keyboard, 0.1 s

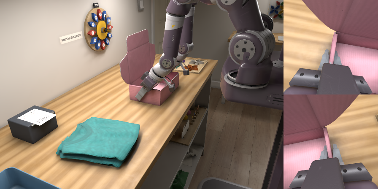R 91 458 1155, -47 81 34, 51 -7 86, 17. L -22 462 945, -53 81 23, 46 6 89, 16. Base. Camera 492, -1 43 90, 100 3 0

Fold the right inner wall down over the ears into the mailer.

R> x2 L> x1
